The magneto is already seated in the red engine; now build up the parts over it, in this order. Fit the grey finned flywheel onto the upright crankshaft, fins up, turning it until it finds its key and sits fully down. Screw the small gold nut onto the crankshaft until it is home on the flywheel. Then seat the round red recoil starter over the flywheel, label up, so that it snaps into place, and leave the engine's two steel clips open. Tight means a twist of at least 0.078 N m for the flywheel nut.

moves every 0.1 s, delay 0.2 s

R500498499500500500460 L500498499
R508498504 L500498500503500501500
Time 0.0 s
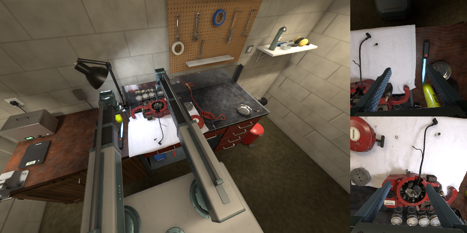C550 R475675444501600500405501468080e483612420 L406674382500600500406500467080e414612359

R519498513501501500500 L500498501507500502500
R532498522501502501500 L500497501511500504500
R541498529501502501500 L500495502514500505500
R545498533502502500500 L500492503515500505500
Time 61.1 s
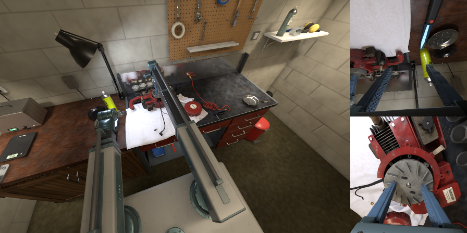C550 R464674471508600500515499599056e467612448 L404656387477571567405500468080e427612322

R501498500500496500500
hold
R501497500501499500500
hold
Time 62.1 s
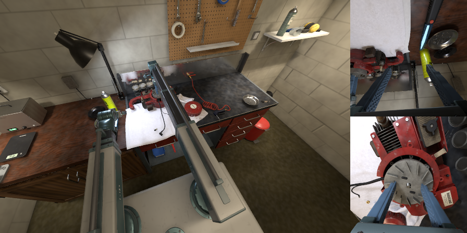C550 R464674471507600500509499600056e467612448 L404656387477571567405500468080e427612321

R502501501 L501502499
R502501501
hold
hold
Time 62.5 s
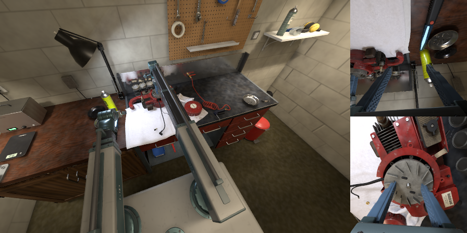C550 R464674472506600501509499600056e468612448 L404656387477571567405500468080e427612322

hold
R501500501500500498490
R501500501500500498490
R501500501500500498490
L500500501
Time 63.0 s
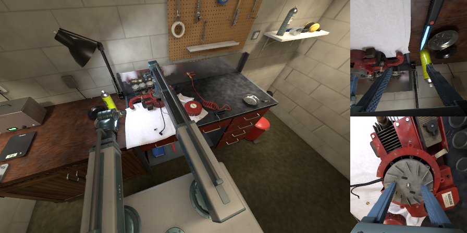C550 R464674472506600501509499600056e468611449 L404656387477570567405500468080e426611322

R501500501500500499488
hold
hold
hold
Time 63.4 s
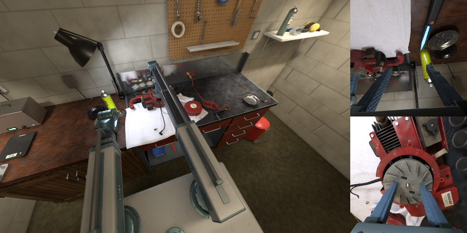C550 R464674472507600502509498600041e467612448 L404656387477571567405500468080e426612322

hold
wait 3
R500498497 L500498500
R500493497e500494501 L500493500e500494500
R500486497e500487501 L501486499e500487500
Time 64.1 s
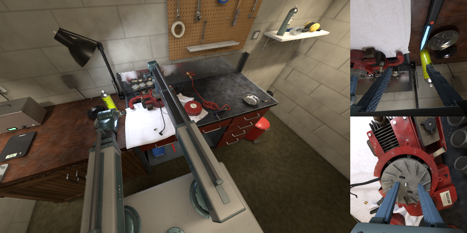C550 R464674472508600502509497600041e467612448 L404656387477571567405500468080e426612322

R500478497e500481502 L501479497e500481500
R499477496e499482501 L501479496e500482500
R500486498e499489501 L500487499e500489501
hold
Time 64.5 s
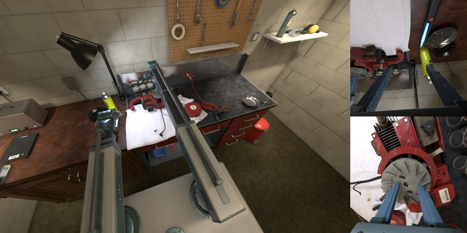C550 R464674471508600501509499600040e467612448 L404656387477571567405500468080e427612321

hold
hold
L501498498
hold
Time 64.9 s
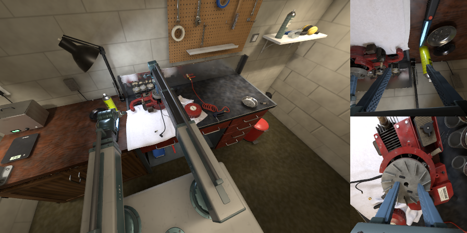C551 R464674471508600501509499600040e467611447 L404656387477571567405500468080e427611321

R500498500500499500500
R501498501500497500500
R501498501500496500500
hold
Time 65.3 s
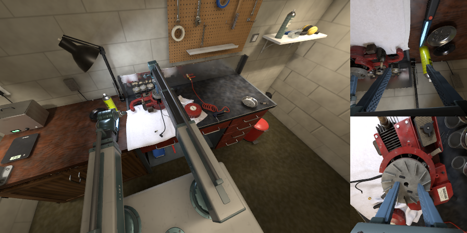C551 R464674472508600501507499600040e467611448 L404656387477571567405500468080e427612321

hold
hold
R501500499 L500501499
R501506499e500509501 L500507499e500509501
R500511499e500513501 L500511499e500513501
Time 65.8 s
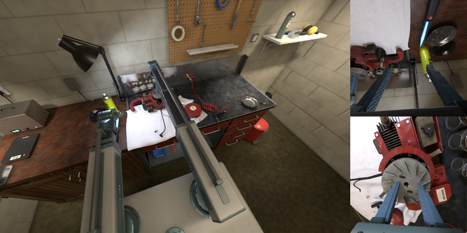C551 R464674472508600501504499600040e467612448 L404656387477571567405500468080e427612321

R500510499e500513500 L500511499e500513500
R500504498 Le500507501
L501499498
hold
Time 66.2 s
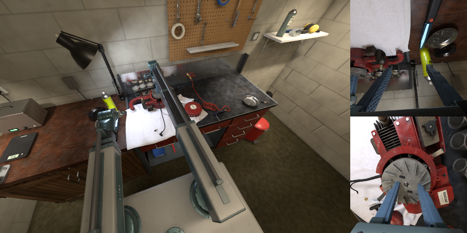C551 R464675472508600501504499600040e468612448 L404656387477571567405500468080e427612321

hold
hold
hold
R501498499 L500499499
R501499499 L500500499
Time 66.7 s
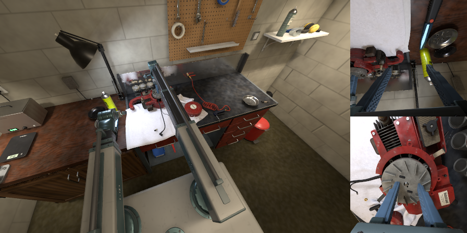C551 R464674472508600501504499600040e467612448 L404656387477571567405500468080e427612321

R500500499 L500501499
R500501499 L501502498
R500501499 L501502498
R500501499 L500502499
R501501499 L500501499
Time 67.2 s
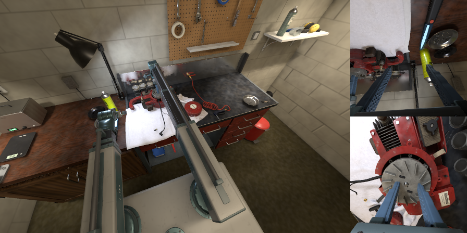C551 R464674472508600501504499600040e467612448 L404656387477571567405500468080e427612321

R501501499 L500501499
hold
hold
hold
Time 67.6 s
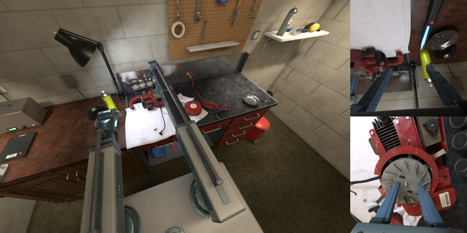C550 R464674473508600501504498600040e467612449 L404656387477570567405500468080e427612322

hold
R500499499499500500480
hold
hold
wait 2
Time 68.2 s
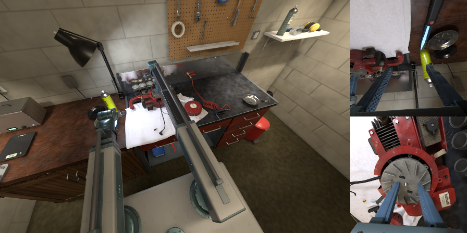C550 R464674473508600502504498600040e467612449 L404656387477571567405500468080e426612322

hold
R500499496
hold
hold
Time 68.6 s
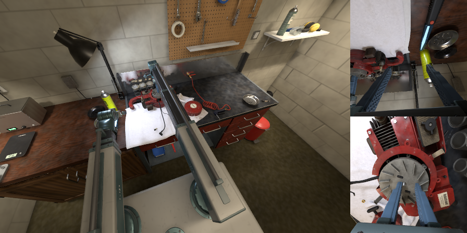C550 R464674473508600502505497600028e467612449 L404656387477571567405500468080e426612322

hold
R500499497499500500504
R500499497
hold
hold
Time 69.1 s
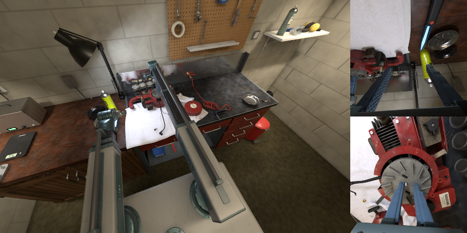C550 R464674472508600501504498600020e467612448 L404656387477571567405500468080e426612322

hold
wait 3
R501496499 L501497499
R501490499e500492501 L501490499e500492501
R500482499e500484501 L501483499e500484501
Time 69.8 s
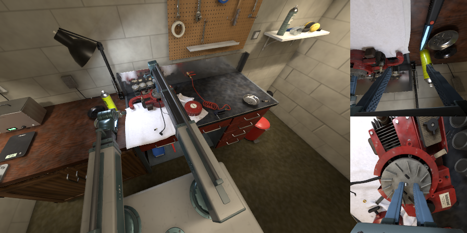C550 R464674472508600501505498600021e468611448 L404656387477571567405500468080e427611321

R500478499e500481501 L500479499e500481501
R500481499e500483501 L500482499e500483501
R500489499e500491501 L500490499e500491501
hold
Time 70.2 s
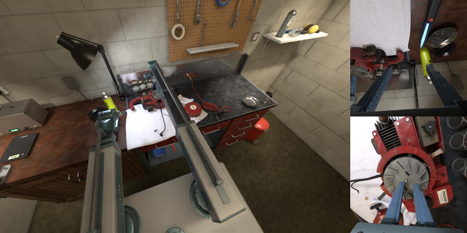C550 R464674472508600501505498600021e467612448 L404656387477571567405500468080e427612321

hold
hold
hold
R510498487499491501504
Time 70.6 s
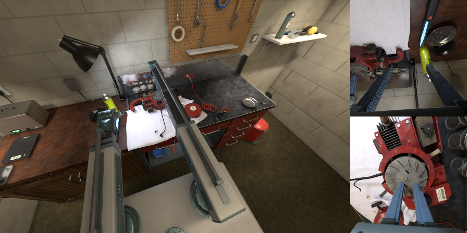C550 R464674472508600501505498600021e467612448 L404656387477571567405500468080e427612321

R521498474498480501500
R532498462498471501500
R537498455498465502500
R539498452498463502500
